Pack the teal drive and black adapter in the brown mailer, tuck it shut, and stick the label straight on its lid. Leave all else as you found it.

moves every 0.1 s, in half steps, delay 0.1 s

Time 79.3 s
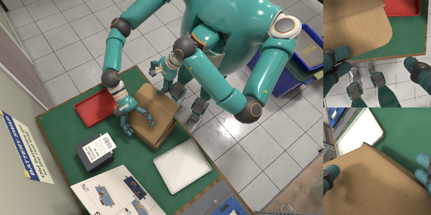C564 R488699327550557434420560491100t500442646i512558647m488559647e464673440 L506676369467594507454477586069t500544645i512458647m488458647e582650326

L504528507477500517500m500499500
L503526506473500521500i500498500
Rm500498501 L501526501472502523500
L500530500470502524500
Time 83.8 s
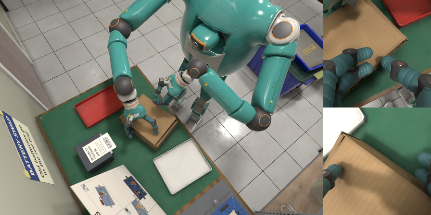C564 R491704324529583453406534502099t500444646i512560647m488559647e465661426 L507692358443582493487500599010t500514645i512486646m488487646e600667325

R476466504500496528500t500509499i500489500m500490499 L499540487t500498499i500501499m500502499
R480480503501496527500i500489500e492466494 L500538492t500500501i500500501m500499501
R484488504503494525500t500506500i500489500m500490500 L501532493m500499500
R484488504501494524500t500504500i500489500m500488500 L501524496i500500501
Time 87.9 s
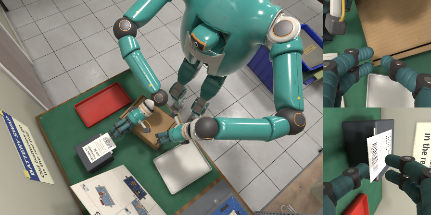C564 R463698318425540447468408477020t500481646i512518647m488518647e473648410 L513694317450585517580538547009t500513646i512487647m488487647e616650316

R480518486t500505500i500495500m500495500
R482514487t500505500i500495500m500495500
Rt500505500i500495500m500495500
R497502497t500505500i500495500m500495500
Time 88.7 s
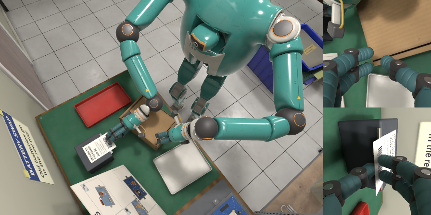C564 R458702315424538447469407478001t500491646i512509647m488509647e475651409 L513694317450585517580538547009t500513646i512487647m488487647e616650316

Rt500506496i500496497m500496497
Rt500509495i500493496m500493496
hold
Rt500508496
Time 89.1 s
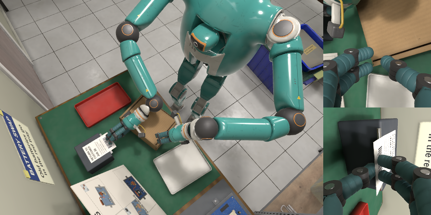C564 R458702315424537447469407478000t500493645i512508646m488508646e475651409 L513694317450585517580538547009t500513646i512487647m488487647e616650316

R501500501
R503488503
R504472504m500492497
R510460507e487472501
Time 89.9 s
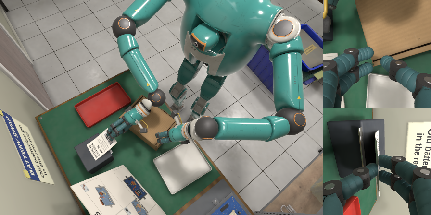C564 R461692317424538446469407478000t500494644i512507646m488507646e472644410 L513694317450585517580538547009t500513646i512487647m488487647e616650316

R558448541500496500500e483468508
R572470553499488501500e483478511
R580492561499482501500e486494514
R587502565499480501500e491504511
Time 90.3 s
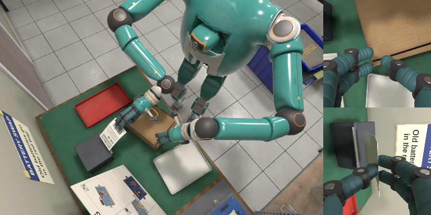C564 R472682325427537443471407477000t500494644i512507646m488507646e468638412 L513694317450585517580538547009t500513646i512487647m488487647e616650316

R586504564499480501500e499508504
R586508561499480501500e504512499
R580508555499482501500e509514494
R562506543499486501500e510512493
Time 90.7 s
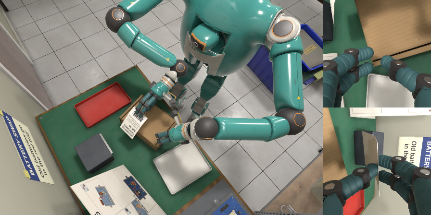C564 R491682338436536432475407474000t500494644i512507646m488507646e467640414 L513694317450585517580538547009t500513646i512487647m488487647e616650316

R541506530499490501500e507510493
R520504514
R507502504
hold
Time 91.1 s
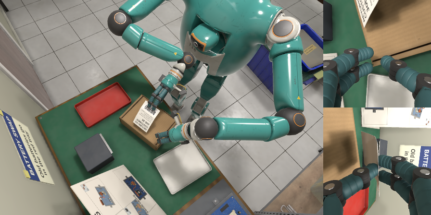C564 R501684345441534427478406473000t500494644i512507646m488507646e469642413 L513694317450585517580538547009t500513646i512487647m488487647e616650316

Rt500506498i500492497
R500502500 L497502503
R503514500503500497500 L486502511
R507526501507498496500 L472502520
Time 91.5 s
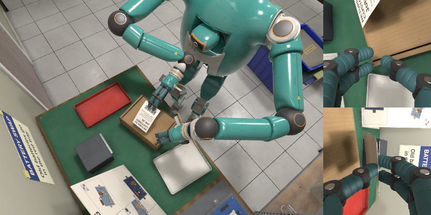C564 R501684345441534427478406473000t500494645i512507646m488507646e469642413 L513694317450585517580538547009t500513646i512487647m488487647e616650316

R507532504510498493500 L452504531
R508534506510498493500 L440506539
R508534509513500490500e500510503 L440508542500502500500
R511532511516500487500e499506504 L445510538
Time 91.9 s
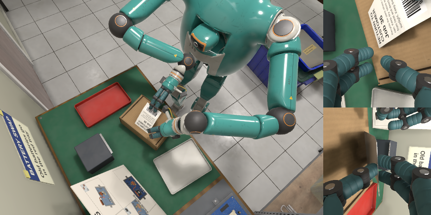C564 R503690346444541428475409467000t500494645i512507646m488507646e469645413 L504695323450585517580538547009t500513646i512487647m488487647e607651317

R508530511517500486500e496506507 L456516532
R506528509517500486500 L467522524
R503522506516500487500 L476526518
R501514501511500492500 L480522514
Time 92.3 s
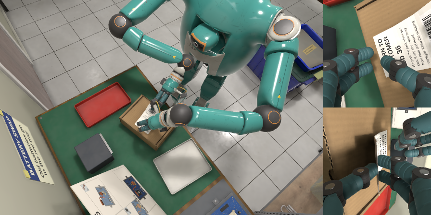C564 R504697348448555434466416457000t500494645i512507646m488507646e468647414 L494698330451585517581537546009t500513646i512487647m488487647e598653320

L490524510
R501502501501500499500 L497526503
L501524499
L500518500
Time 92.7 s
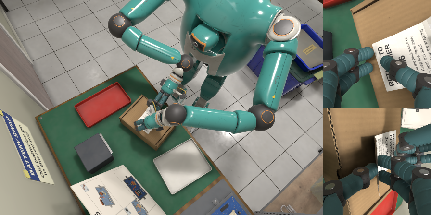C564 R505699348451560437463420453000t500494645i512507646m488507646e468647415 L492704332450585517581538546009t500513646i512487647m488487647e595656322

L500514500t500502500
hold
Lt500504501
Lt500505502
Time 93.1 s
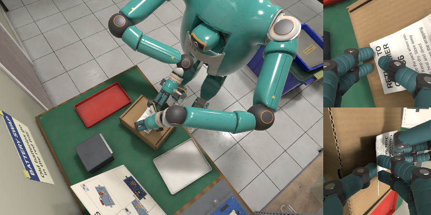C564 R505699349451560437463420453000t500494645i512507646m488507646e468647415 L492705333450585518580538546006t500510644i512487647m488487647e595657322

R499500499501500499500t500505498i500495498m500494498 Lt500506503
R499500499504500496500t500502499i500498499m500498499 Lt500507503
R497500497510500493500t500499500i500501500m500501500
R497500497517500489500t500498500i500502500m500502500 Lt500508504
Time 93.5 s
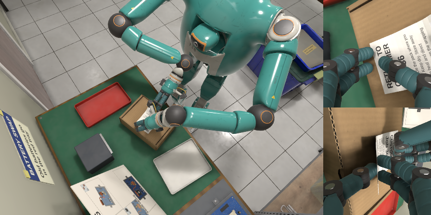C564 R505699348451562438462421452000t500493645i512507646m488507647e468647416 L492705333450585518580538546006t500510644i512487647m488487647e595657322

R496498496521500485500t500496500i500503500m500504500
R494498494524500482500t500495500i500505500m500505500e490478504 Lt500509504
R493498493527500479500t500491500i500506500m500507500e490476504
R492498491528502477500t500491500i500505500 Lt500510504
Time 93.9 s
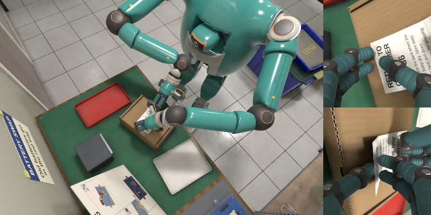C564 R505700348459575448454434441004t500490645i512510646m488510647e466644417 L492705332450585517580538546007t500511645i512487647m488487647e595657322

R492500491530500476500t500493500
R494500494530500476500t500496500
R496500496527500479500i500501500 Lt500510504
R503500503518500487500 Lt500511504
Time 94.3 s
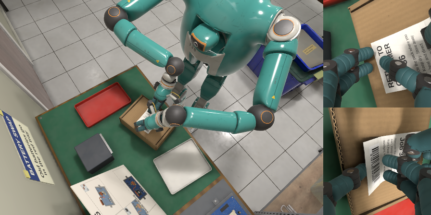C564 R504700347473590466444457429017t500481645i512515646m488515647e465641417 L492705332450585517580538546007t500512645i512487647m488487647e595657322

R510500510t500500501 Lt500511503
R515500518 Lt500511503
R518498521t500499501 Lt500511503
R514498517
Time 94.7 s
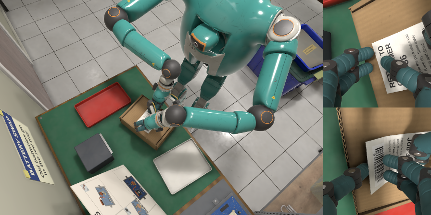C564 R505701349479594474442466426015t500483645i512515646m488516647e465641417 L491704333450585518580538546010t500514645i512487647m488487647e595656322

Rt500499500 Lt500508503
Rt500501500
hold
R499500499 Lt500507503
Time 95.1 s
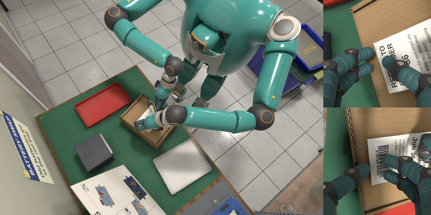C564 R507700351479594474442466426016t500482646i512515646m488516647e465641417 L492704333450585518580538546011t500515646i512487647m488487647e595656322

hold
hold
R499500496 Lt500507503
hold
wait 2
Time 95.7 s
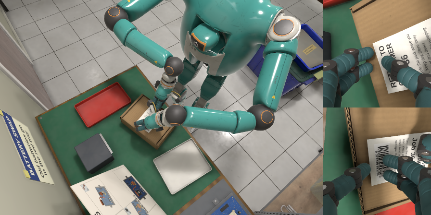C564 R507700351479594474442466426016t500483646i512515646m488516647e465641417 L492704333450585518580538546010t500514646i512487647m488487647e595657322

R503502508493500504500
R508502520487498510500 Lt500507503
R510502530480496514500e491498511
R510500535474494517500
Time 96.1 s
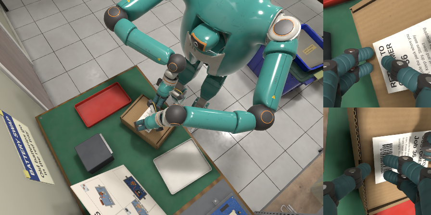C564 R508700353474591467444458428016t500483646i512515646m488516647e464642418 L492704333450585518580538546010t500514646i512487647m488487647e595656322

R508500537472490520500 Lt500506502
R507502535472490520500 L501516499
R506502534472490520500 L503510500
R504504533472490517500 L506506503499498499500t500506502
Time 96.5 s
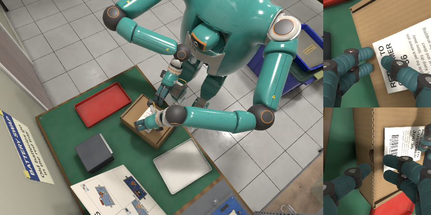C564 R510700361465577447457436436016t500483646i512515646m488516647e463643420 L492704333450585518580538546009t500514645i512487647m488487647e595656322

R501516530473490515500e497524511 L513504507t500506502
R496530527476490515500 L520506514e518498493
R491548523482492513500 L527506527t500505502
R486558517484494510500 L535508541
